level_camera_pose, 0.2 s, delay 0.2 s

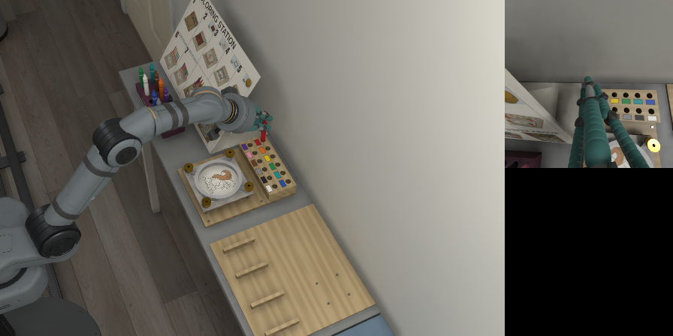R 89 1326 1131, 53 72 45, 83 -34 -43, 17. Base. Camera 2295, 3 81 59, 100 -4 0
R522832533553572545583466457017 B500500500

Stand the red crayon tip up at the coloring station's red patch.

R522833533553572545583466457011
